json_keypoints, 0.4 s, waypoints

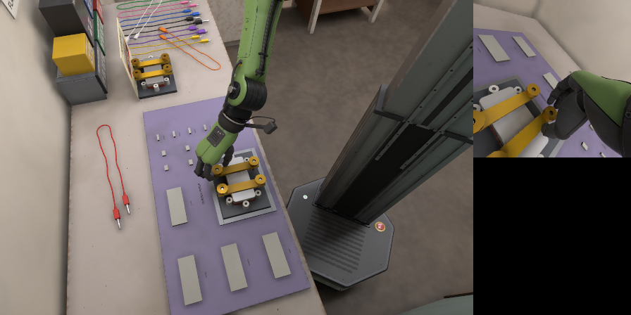R 271 -460 72, 1 -1 -100, 90 -43 1, 37, tips 15 21 124, 23 73 125, 6 73 125, -10 40 66. Base. Camera 574 -273 728, -47 -20 -86, -41 91 1
{"arm": {"points": [270.4, -458.9, 191.8, 245.5, -447.5, 71.5, 297.0, -472.2, 72.1], "thumb": [14.5, 20.5, 123.7], "index": [23.1, 72.7, 125.4], "middle": [5.7, 72.6, 125.0], "ring": [-10.2, 40.2, 65.6]}, "base": [0.0, 0.0, 0.000]}

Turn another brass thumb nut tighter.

{"arm": {"points": [267.5, -458.2, 191.6, 243.8, -452.9, 70.7, 299.3, -466.8, 72.7], "thumb": [14.6, 20.6, 123.8], "index": [23.1, 72.5, 125.4], "ring": [-10.2, 40.2, 65.7]}, "base": [0.4, 0.0, 0.000]}
